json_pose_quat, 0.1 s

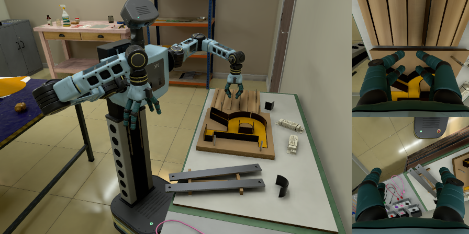R 337 -269 326, 0 0 -100, 0 100 0, 112, tips 19 -66 131, 19 66 131, -19 66 131, -19 -66 131. L 327 450 132, 0 0 -100, 91 42 0, 21, tips 19 19 131, 19 -19 131, -19 -19 131, -19 19 131. Base. Camera 957 -815 794, -56 66 -50, 77 63 -3
{"right": {"position": [0.337, -0.269, 0.326], "rotation": [0.001, 0.000, -1.000, 0.000], "gripper": 0.112, "thumb": [0.019, -0.066, 0.131], "index": [0.019, 0.066, 0.131], "middle": [-0.019, 0.066, 0.131], "ring": [-0.019, -0.066, 0.131]}, "left": {"position": [0.327, 0.450, 0.132], "rotation": [0.000, -0.537, -0.844, 0.002], "gripper": 0.021, "thumb": [0.019, 0.019, 0.131], "index": [0.019, -0.019, 0.131], "middle": [-0.019, -0.019, 0.131], "ring": [-0.019, 0.019, 0.131]}, "base": [0.000, 0.000, 0.000]}

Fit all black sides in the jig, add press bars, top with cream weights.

{"left": {"position": [0.325, 0.481, 0.126], "gripper": 0.022}}
